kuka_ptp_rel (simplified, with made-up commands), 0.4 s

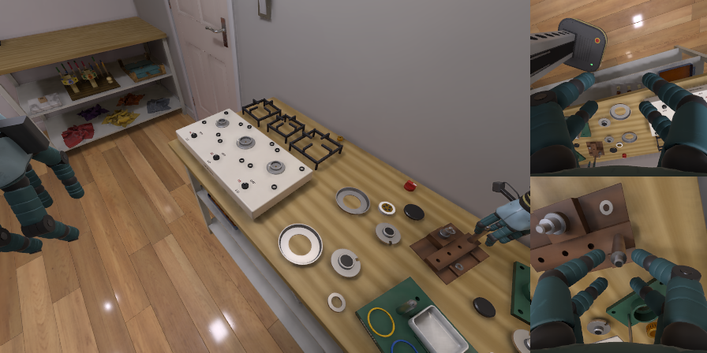R joints 73 77 -100 54 -77 67 -122, 401 -640 90, 0 0 -100, 12 -99 0, 27, tips 19 -22 131, 19 21 131, -19 21 131, -19 -21 131. L joints 116 70 -76 129 -56 113 87, 303 239 427, 0 0 -100, 94 33 0, 49, tips 19 33 131, 19 -33 131, -19 -33 131, -19 33 131. Torso joints 792. Base. Head -4 48. Camera 132 -6 666, 67 -4 -74, -6 -100 0

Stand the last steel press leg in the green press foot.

R: PTP_REL {A1 -0.34, A2 -0.28, A3 -0.03, A4 -0.41, A5 0.28, A6 -0.27, A7 -0.22}
R: GRIP(19.1)
R: SET_thumb({thumb_x 0.0, thumb_y 5.4, thumb_z -0.6})
R: SET_index({index_x 0.0, index_y -5.3, index_z -0.1})
R: SET_middle({middle_x 0.0, middle_y -5.3, middle_z -0.1})
R: SET_ring({ring_x 0.0, ring_y 5.3, ring_z -0.1})
L: GRIP(49.8)
